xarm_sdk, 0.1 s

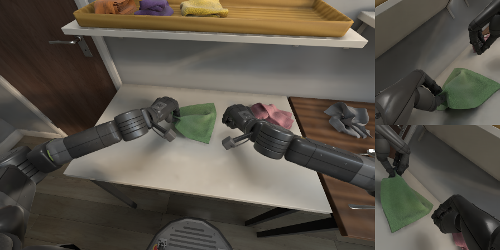R 503 -80 87, 38 16 -91, 84 34 42, 0, tips 16 49 121, 23 54 126, 4 46 123, -13 51 122, -27 52 109. L 505 120 93, 40 -15 -91, -85 32 -42, 0, tips 21 -37 125, 22 -53 126, 6 -51 127, -13 -47 122, -28 -49 109. Base. Head 8 46. Camera 119 12 535, 62 10 -78, 14 -99 -1
right.set_servo_cartesian([503.1, -80.2, 86.8, 155.4, -0.5, 112.1])
right.set_gripper_position(0)
right.move_thumb(15.6, 49.2, 121.4)
right.move_index(22.9, 53.7, 126.5)
right.move_middle(4.2, 46.4, 123.1)
right.move_ring(-13.0, 50.9, 122.0)
right.move_little(-27.2, 52.2, 109.4)
left.set_servo_cartesian([505.4, 119.8, 92.5, -154.9, 0.2, -110.7])
left.set_gripper_position(0)
left.move_thumb(20.6, -36.6, 124.6)
left.move_index(22.5, -52.5, 126.4)
left.move_middle(6.1, -50.6, 127.1)
left.move_ring(-12.6, -47.0, 122.0)
left.move_little(-27.9, -48.8, 109.2)
base.move(0.0, 0.0, 0.0)
head.move(8.1, 45.9)

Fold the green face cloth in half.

right.set_servo_cartesian([502.7, -78.9, 86.0, 155.7, -0.5, 111.8])
right.move_thumb(15.5, 52.1, 118.9)
right.move_index(21.0, 45.1, 123.1)
right.move_middle(4.2, 48.4, 123.6)
right.move_ring(-13.0, 52.1, 122.1)
right.move_little(-27.7, 53.8, 109.4)
left.set_servo_cartesian([505.4, 120.1, 91.3, -154.9, 0.2, -110.7])
left.move_thumb(19.0, -66.7, 110.7)
left.move_index(19.0, -33.1, 118.0)
left.move_middle(5.0, -38.5, 120.4)
left.move_ring(-12.6, -47.1, 121.9)
left.move_little(-27.7, -49.5, 109.1)
base.move(-0.1, 0.0, 0.0)
head.move(8.2, 46.0)
